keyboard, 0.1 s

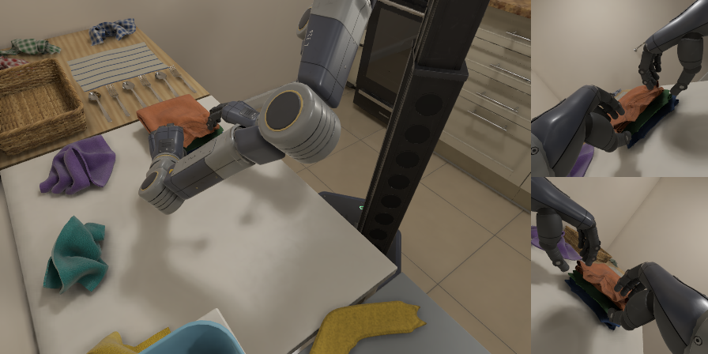R -125 557 715, -57 75 33, -65 -66 38, 31, tips 15 24 124, 21 70 125, 4 70 126, -12 70 121, -28 72 109. L -216 556 651, -12 76 64, 13 66 -74, 30, tips 15 -24 125, 21 -69 126, 4 -70 125, -12 -69 121, -27 -72 109. Base. Camera 1415, 0 71 70, 100 0 0

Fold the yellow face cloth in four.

R> d4 r6 s5 k1 l1 L> d3 r6 s5 k2
